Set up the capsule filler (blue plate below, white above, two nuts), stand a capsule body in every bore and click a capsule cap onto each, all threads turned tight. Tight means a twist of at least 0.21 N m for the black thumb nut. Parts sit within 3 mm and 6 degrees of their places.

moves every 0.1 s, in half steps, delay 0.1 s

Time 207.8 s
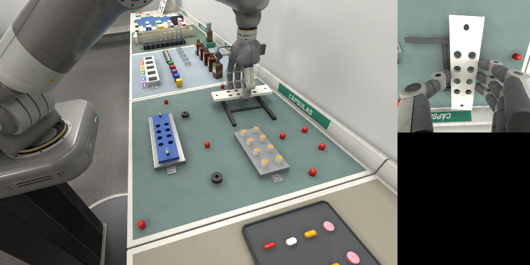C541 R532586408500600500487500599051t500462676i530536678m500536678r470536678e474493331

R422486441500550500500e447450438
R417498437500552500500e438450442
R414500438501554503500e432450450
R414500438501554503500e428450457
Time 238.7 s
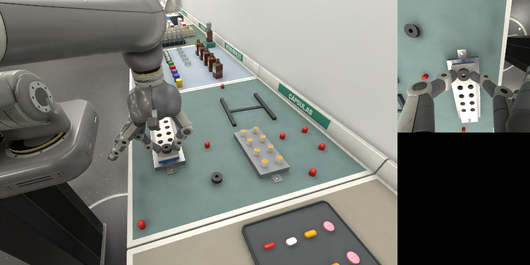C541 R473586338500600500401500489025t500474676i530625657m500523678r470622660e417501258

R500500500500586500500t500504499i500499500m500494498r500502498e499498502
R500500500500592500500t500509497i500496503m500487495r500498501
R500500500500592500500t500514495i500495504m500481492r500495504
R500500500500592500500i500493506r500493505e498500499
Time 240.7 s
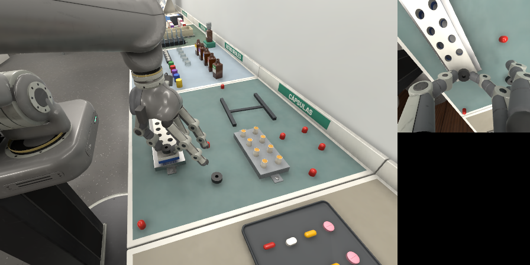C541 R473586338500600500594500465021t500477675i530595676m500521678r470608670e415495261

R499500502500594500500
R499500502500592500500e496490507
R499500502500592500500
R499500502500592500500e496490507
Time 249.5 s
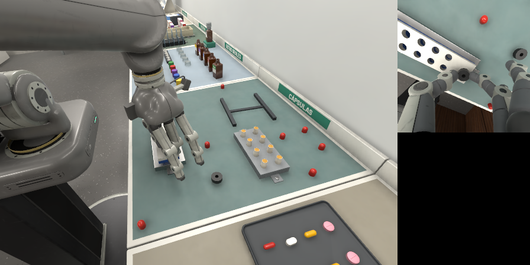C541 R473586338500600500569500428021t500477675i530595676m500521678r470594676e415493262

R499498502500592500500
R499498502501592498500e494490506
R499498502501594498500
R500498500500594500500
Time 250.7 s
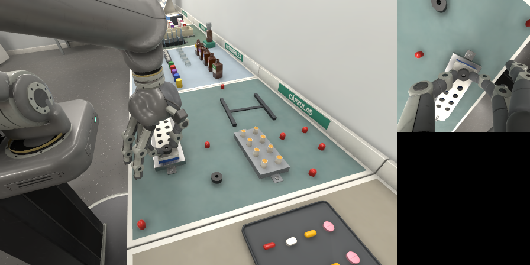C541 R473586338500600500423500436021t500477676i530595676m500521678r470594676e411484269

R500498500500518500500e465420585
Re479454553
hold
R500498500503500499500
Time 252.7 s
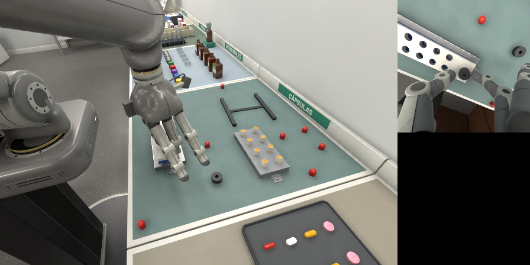C541 R473585338500600500573500431033t500471676i530618663m500527678r470620661e410484269

R500500500499402502500i500505496r500505496e511520483
R500500500500402500500i500505496r500503497
R500500500500404500500
R499498502500406500500i500503497r500505496
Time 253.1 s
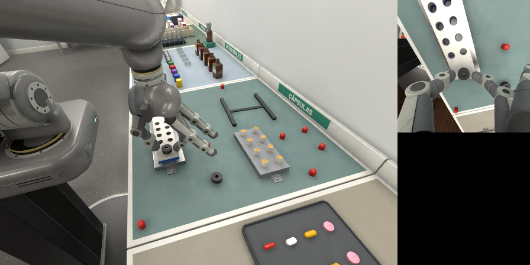C541 R473585338500600501600500500033t500471676i530622659m500527678r470620661e412489265

R499500502500406500500i500503497r500505496e513524484
R501500498500406500500e521544473
R501500498500408500500i500504496r500504496e517538478
R500500500498408499500r500502498
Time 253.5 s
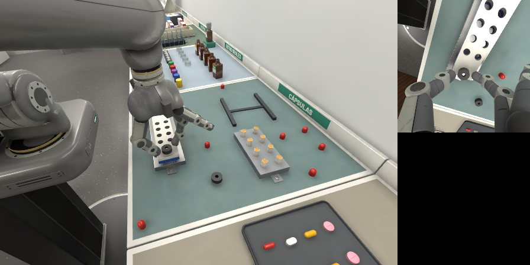C541 R473585338500600501580500560033t500471676i530622660m500527678r470623659e414495261

R499500502498406499500e507508497
R500500500499408502500
R501500498499408502500
R500500500500408500500e502508497
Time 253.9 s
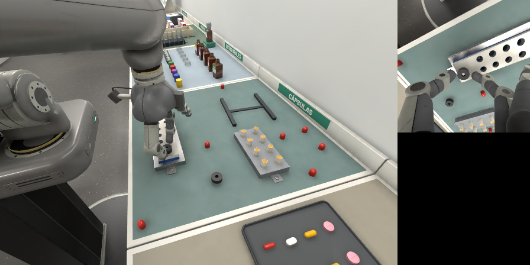C541 R473585338500600500511500599033t500471676i530622659m500527678r470625657e416498260

R499500502500408500500
R500500500500408500500
R500500500500408500500e502506497
R500500500500406500500
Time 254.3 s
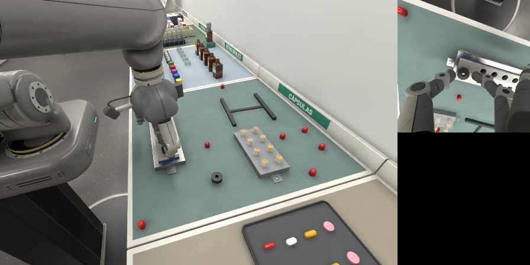C541 R473585338500600500442500582033t500471676i530622659m500527678r470625657e416499259

R500500500500406500500
R500500500500408500500e502506497
R500500500500412500500
R500500500500422500500
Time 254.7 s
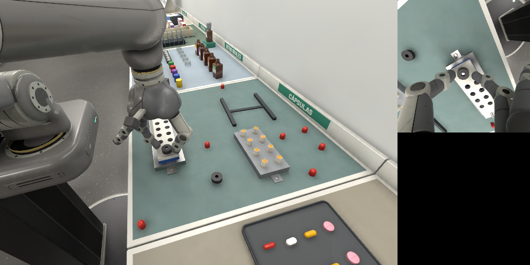C541 R473585338500600500403500523033t500471676i530622659m500527678r470625657e417500259

R500500500500434500500
R500504500500452500500e505506496
R500508500500468500500
hold
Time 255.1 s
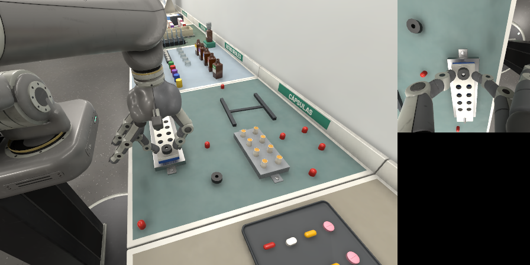C541 R473585338500600500403500478033t500471676i530622659m500527678r470625657e417501258

hold
R500500500500500500500
R500500500
hold
R500498500500502500500t500505500i500503497m500495500
R500500500500508500500m500496500
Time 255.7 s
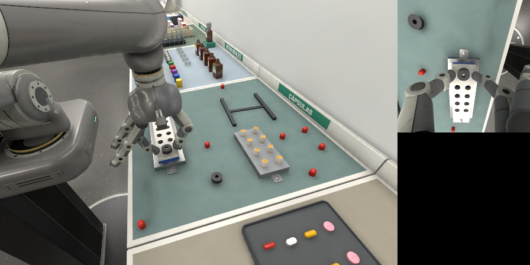C541 R473586338500600500403500474033t500471676i530622659m500527678r470625657e418501258

R500500500500520500500t500507498i500501499m500489497r500497502
R500500500498536499500t500503500i500503497m500496500r500500499
R500500500498552499500t500501500m500499500r500501499e499502497
R500500500500570500500t500509497i500502498m500486495r500498502
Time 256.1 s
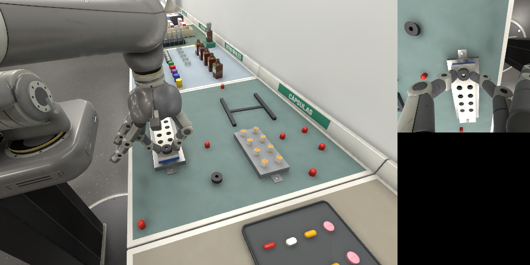C541 R473586338500600500401500485024t500475675i530621660m500522678r470623658e418500258

R500500500500586500500t500518493i500498501m500472488r500496504
R500500500500592500500t500524490i500494504m500465483r500493506
R500500500501592498500i500493505r500492506e496500499
R500500500501594498500t500524490i500496503m500466483r500492506
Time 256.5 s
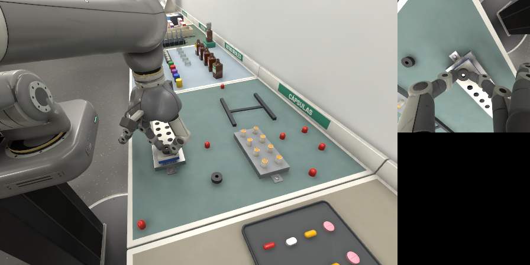C541 R473586338500600499409500542020t500476675i530617664m500520677r470621660e417500259

R500500500500594500500i500499501r500492506e500500500
R500500500500592500500i500501500r500492505
R500500500500592500500r500492505
R498500499500592500500r500492505e500498500
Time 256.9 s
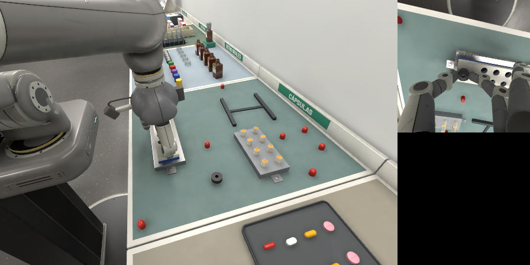C541 R473586338500600500460500592019t500477675i530608670m500520677r470612667e417499259

R500500500500594500500i500497501r500492505
R498500499502594501500i500496502r500492504
R497502501500584500500i500495503r500493503e497500501
R499502502500572500500i500493503r500495502
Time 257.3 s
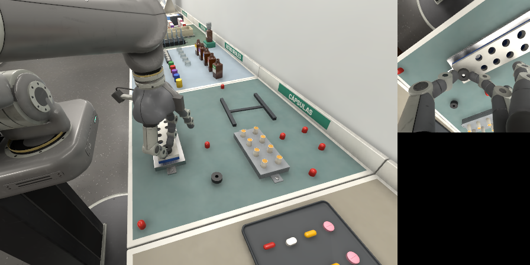C541 R473586338500600500539500592019t500477675i530605671m500520677r470601674e417498259

R499500502500564500500r500496502
R497502501500562500500
R499502502500562500500i500495502e498498499
R499500502500562500500
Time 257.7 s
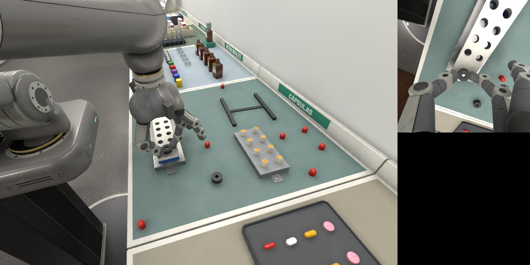C541 R473586338500600500580500559019t500477675i530598674m500520677r470595676e416497260

R499502502500562500500
R499502502500562500500e498500499
R499500502500562500500
R499500502502562501500
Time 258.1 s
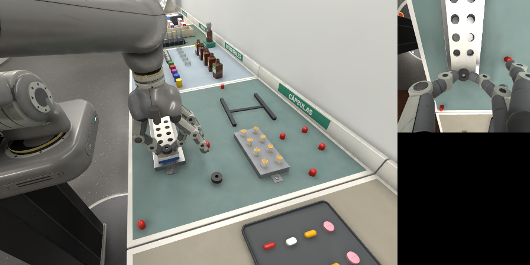C541 R473586338500600500599500515019t500477675i530595676m500520677r470594676e416497260

R499502502500564500500
R499502502500562500500e502498501
R499500502500562500500
R499500502500562500500
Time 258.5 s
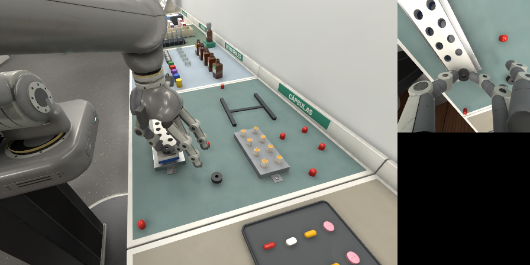C541 R473586338500600500596500472019t500477675i530595676m500520677r470594676e416495261

R499502502500562500500
R499500502500562500500e497498501
R499500502500562500500
R499502502500562500500
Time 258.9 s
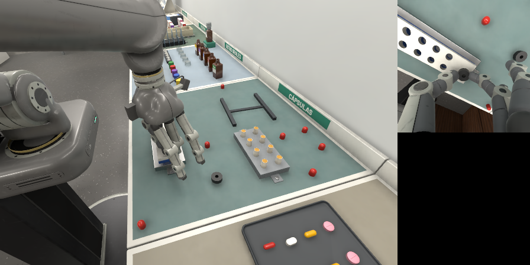C541 R473586338500600500567500426019t500478675i530595676m500520677r470594676e415494262

R499500502501564498500
R499500502501564498500e497498501
R499500502500562500500
R499500502502562501500
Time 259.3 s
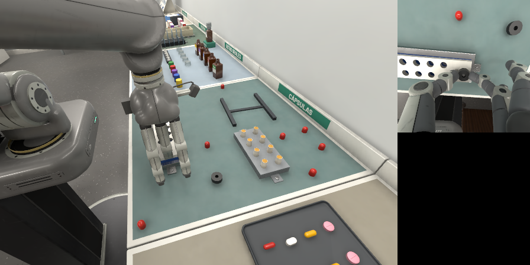C541 R473586338501600500525500403019t500478675i530595676m500520677r470594676e414492263

R499500502502564501500
R499500502500564500500e499494504
R499500502500564500500
R500500500500564500500
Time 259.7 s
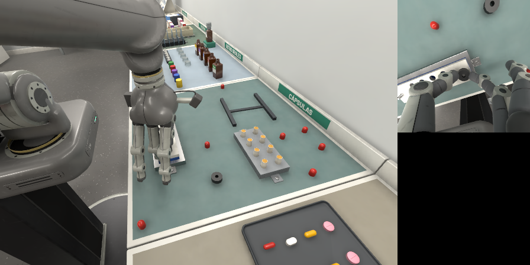C541 R473586338500600500477500403019t500478675i530595676m500520677r470594677e413491264

R500500500500552500500
R500500500500534500500
R500500500500524500500
R500500500500500500500
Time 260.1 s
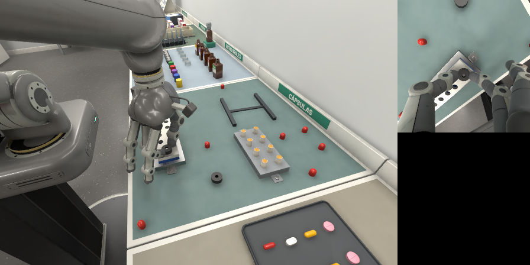C541 R473586338500600500445500416020t500477675i530595676m500520677r470594677e413488266

hold
hold
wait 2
Rt500522491m500466483
R500500500500494500500t500511497m500483494
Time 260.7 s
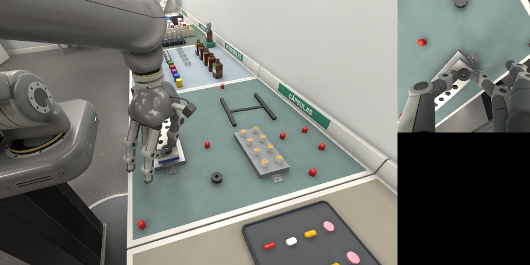C541 R473586338500600500444500417020t500477675i530595676m500520677r470594677e413488266

R500498500500486500500t500499500m500500501
R500496500502476501500t500498500m500501500
R500494500502464501500t500497500m500502500
R500496500500440500500t500497499m500503499e504512491
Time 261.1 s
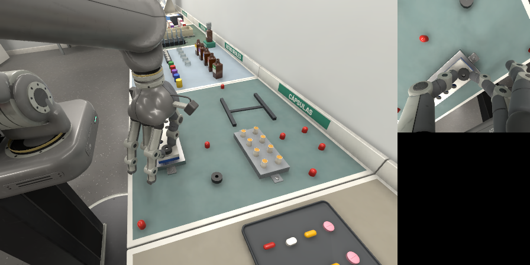C541 R473586338500600500454500411023t500475676i530595676m500522679r470594677e413489265

R500498500500418500500m500503499e509526482
R500498500500410500500e518544473
R500498500500410500500t500498500i500512494m500503500r500513494
R500500500500420500500t500498501i500517491r500517491e508516491
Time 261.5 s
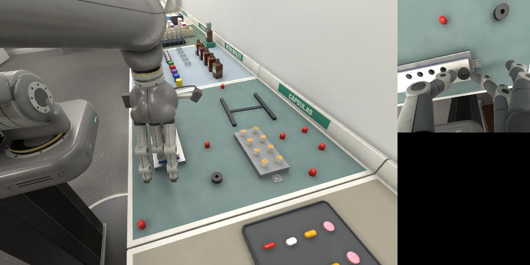C541 R473585338500600500510500400029t500473675i530595676m500525677r470594676e414495261

R501500503500430500500i500517490r500521487
R500502500500446500500i500516489r500518487
R500506500500462500500i500513490r500513490
R500506500500478500500i500510493r500508493
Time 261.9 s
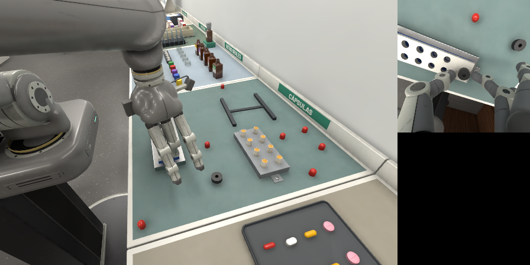C541 R473585338500600500557500418032t500471676i530611667m500527677r470613666e416497260

R500502500500492500500i500506495
Ri500503497
Rr500502499
hold
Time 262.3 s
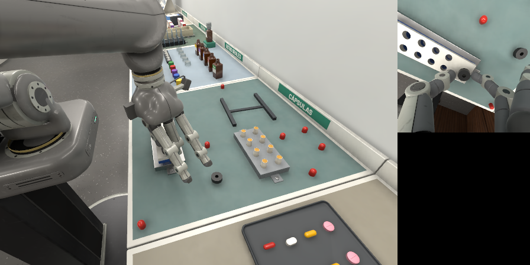C541 R473586338500600500568500427033t500471676i530621660m500527677r470624658e416497260

R500500500500504500500t500509500m500492501
R500500500500508500500t500504499i500505496m500495499r500499501
R500500500500516500500t500515495i500502498m500478492r500495504e503504499
R500500500500524500500t500504499i500505496m500493498r500499500
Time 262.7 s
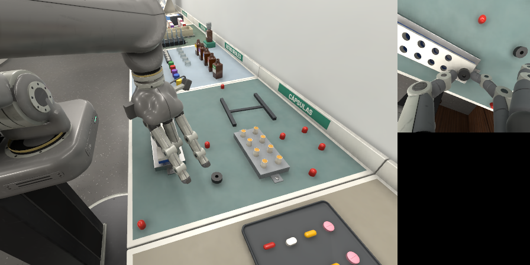C541 R473586338500600500566500425027t500474676i530619662m500524678r470625657e416497260

R500500500500536500500t500516494i500501499m500475490r500496503
R500500500500550500500t500528488i500499501m500458479r500493505
R500502500500560500500t500533484i500494505m500452471e501498503
R500502500500564500500i500492506r500492506
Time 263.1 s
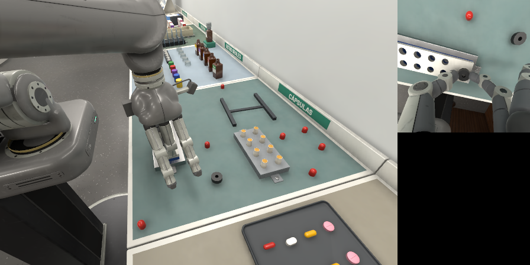C541 R473586338500600500547500412020t500477675i530620661m500521677r470621659e416496260

R500502500500564500500t500532484i500492506r500492505
R500504500500564500500i500494504m500453472r500492505e501496503
R500504500500550500500i500495503r500492505
R498502499500530500500i500496503r500493504
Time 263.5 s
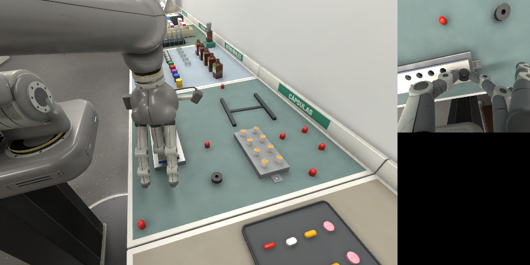C541 R473586338500600500501500400019t500478675i530612668m500520677r470611667e415496261

R500502500500520500500i500495503r500493504
R500504500499518502500m500452471r500494504
R500500500500498500500i500499501r500495503
Ri500498501r500494503
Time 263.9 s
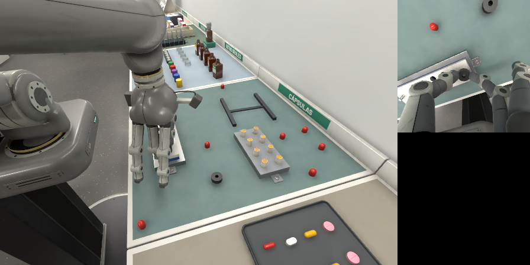C541 R473586338500600500480500402019t500478675i530606672m500521677r470602672e415495261

Rr500494503
Ri500499500
Ri500499500
Rt500528487i500498501m500458477
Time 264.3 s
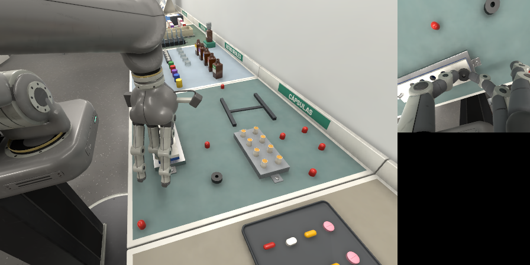C541 R473586338500600500483501401019t500478675i530603673m500520677r470595676e415495261

Rt500512496i500499501m500481493r500501500
Rt500499500m500500501
R500500500499504502500t500498500i500501500m500501500
R500498500t500497500m500502500
R500494500t500497499m500503499
R500490500500500500500t500489500i500508494m500511499r500512493
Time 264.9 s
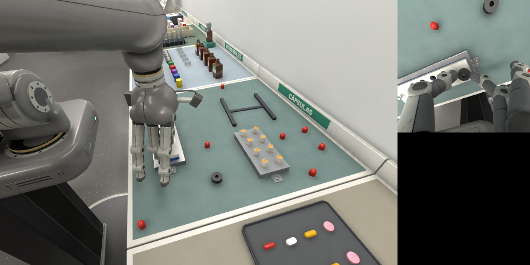C541 R473586338500600500482500402025t500475675i530603673m500523678r470596676e415494261

R504478498500490500500t500485501i500513491m500516500r500517490
R507466497500480500500m500513501r500519489
R512472493500462500500i500513490r500517488
R518486491500444500500t500496500i500510492r500512491e505508496
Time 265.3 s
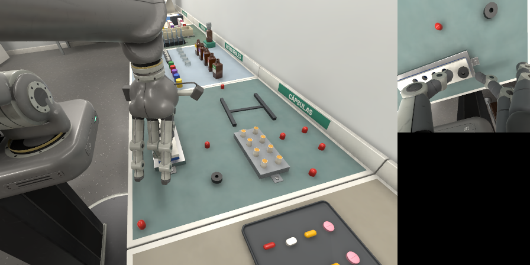C541 R474581338500600500490500401050t500463676i530614666m500537678r470611667e413493262

R522496488500436500500i500508493e511512495
R522500488500434500500e509508497
R521500490500432500500t500499500r500504497e508506498
R521500490500432500500i500504497e508506498
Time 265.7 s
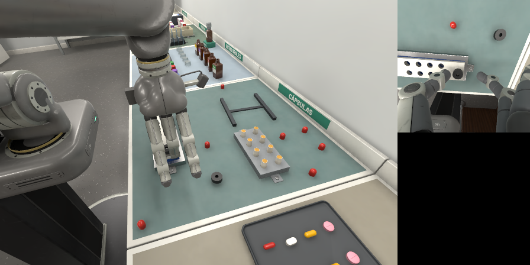C541 R478579335500600500536500407056t500459676i530622659m500539678r470622659e415495261

R521500487500434500500e508504498
R519500489500434500500i500503497e508504498
R521500490500434500500e508504498
R522500488498434499500e507504500
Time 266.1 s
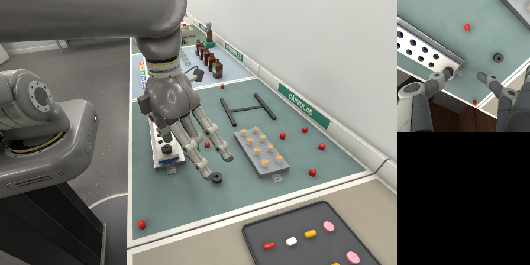C541 R483579333500600500578500437056t500459676i530625657m500539678r470623658e417496261

R521500487498434499500e507504500
R519498489500434500500
R521500490500434500500
R521500490500434500500
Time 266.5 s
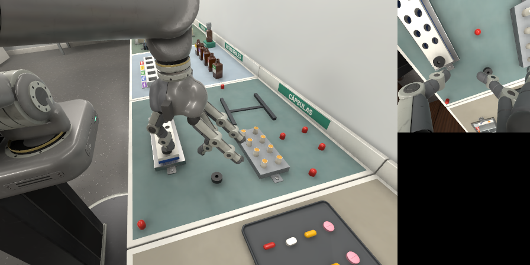C541 R488579330500600500599500485056t500459676i530625657m500539678r470623658e419497261

R519500489500434500500e508506498
R521500487500434500500e509508497
R522500488500434500500e508504498
R521500490500434500500e509502501
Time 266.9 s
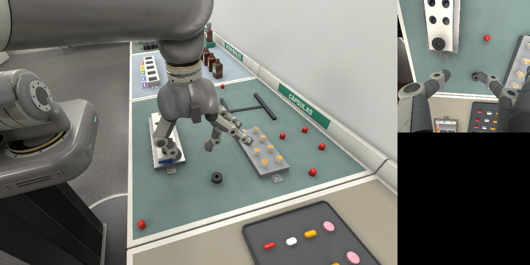C541 R492579328500600500596500530056t500459676i530625657m500539678r470623658e421498261

R521500490499434497500e506502502
R521500487499434497500e506502502
R521500487500434500500e508500503
R521500490500434500500e511500505
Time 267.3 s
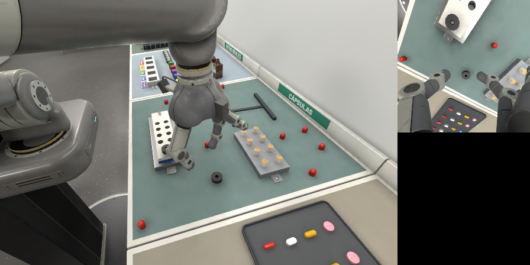C541 R497579325500600500564500577056t500459676i530625657m500539678r470623658e422498261

R521502490498434499500e512502503
R521506487498434499500e512504501
R521514487500436500500e513508499
R521524490500436500500e516512498
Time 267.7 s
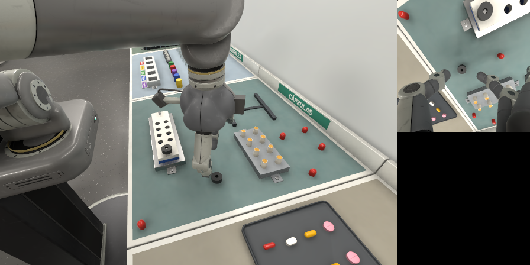C541 R501580323500600500523500597056t500459676i530625657m500539678r470623658e425499262

R516536494500452500500e517518497
R508544496500476500500e513522494
R501532498498492499500
hold
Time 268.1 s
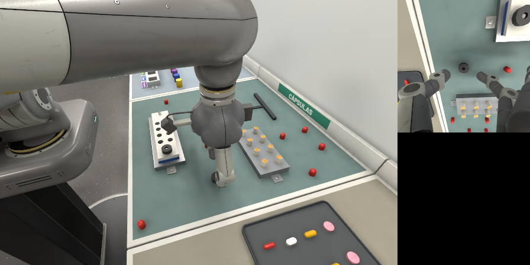C541 R505588321499600500481500598056t500459676i530625657m500539678r470623658e428503261

R499500502500500500500
hold
Rt500502500m500497500
R500508500t500511500m500489500
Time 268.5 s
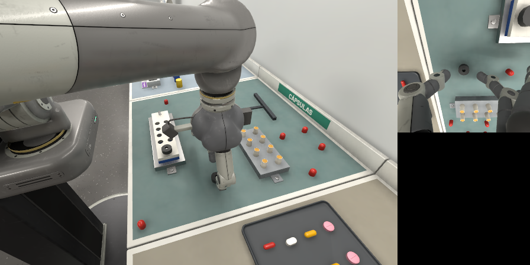C541 R505589321500600500480500598056t500459676i530625657m500539678r470623658e429503261

R500518500t500512500m500488500
R500522500t500512500m500488500
R500522500t500512500m500489500
R500518500t500502500i500499501m500496499
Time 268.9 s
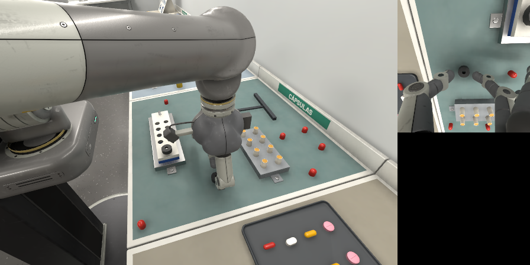C541 R505592321499600500480500598035t500469676i530625657m500527678r470623658e430504260

R500512500t500501500i500500501m500498500
R500506500t500501500m500498500
Rt500507498i500497503m500491497r500499500
Rt500511497i500494505m500484495r500495504
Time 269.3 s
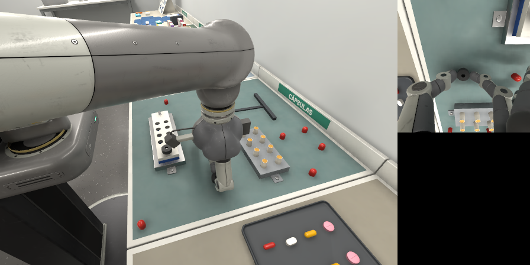C541 R505595321499600500480500598026t500473676i530625657m500523678r470623658e430506260

Rt500512496i500491508m500483493r500492507
Ri500492507m500484494r500493505
R499498502i500492506m500484494r500494504
R499480502i500493505r500495503e494496498
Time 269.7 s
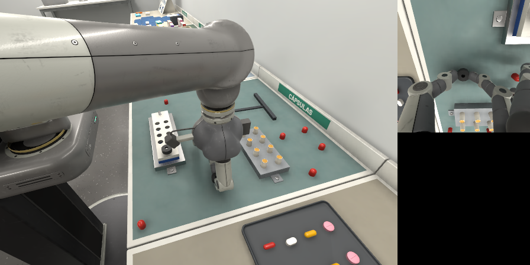C541 R505595321500600500480500598021t500476675i530617664m500520677r470614666e430506260

R499456502i500495504r500492505e489484502
R491436511500488500500r500492505e484470509
R479428527500470500500r500492504e483464515
R466452547500452500500e491474513
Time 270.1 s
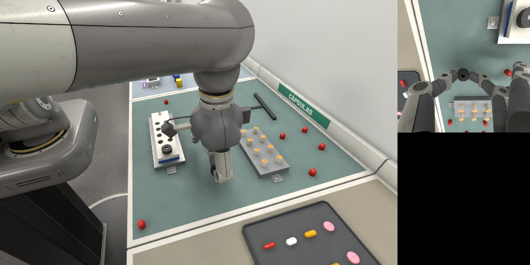C541 R504587322500600500477500597021t500476675i530608670m500520677r470606671e428502261

R457482560500438500500i500499500r500496502e503488509
R453498567500432500500r500494503e512496508
R450500568500430500500i500497501e516498508
R450500568499432502500i500494503e521498512
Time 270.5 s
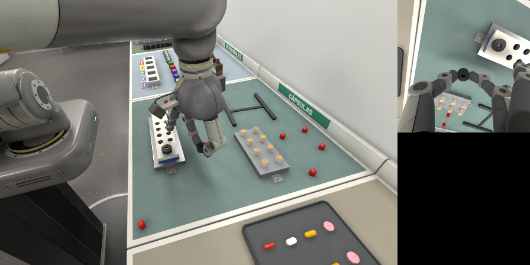C541 R497580332500600500442500582021t500476675i530607671m500520677r470600674e428498263

R450500568501432503500i500493504e526500512
R452500569502430501500i500493504r500499500e529500514
R451500566502432501500e532500517
R450500568502432501500e537502520
